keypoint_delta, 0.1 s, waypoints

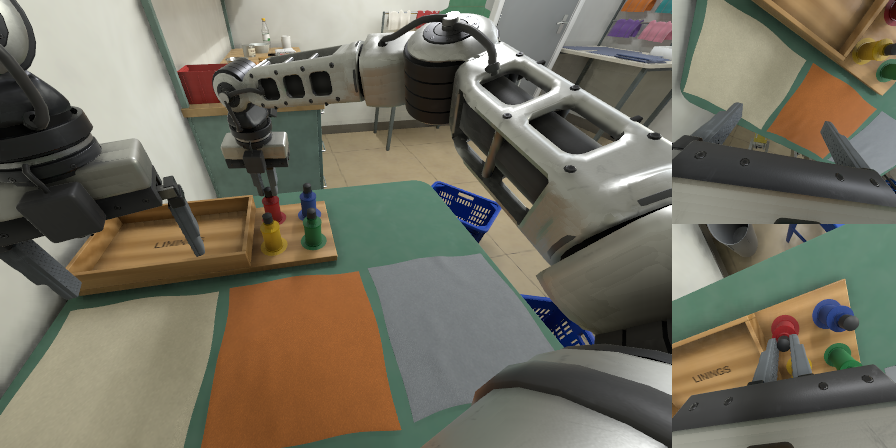R -147 307 453, -1 99 14, 100 0 6, 17. L -217 214 176, 0 100 0, 88 0 47, 110. Base. Head -28 42. Camera 409, 0 67 74, 100 0 0

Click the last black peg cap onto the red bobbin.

R500500501517500499483500497 L499500502500501497498500500 B500500500 E501501
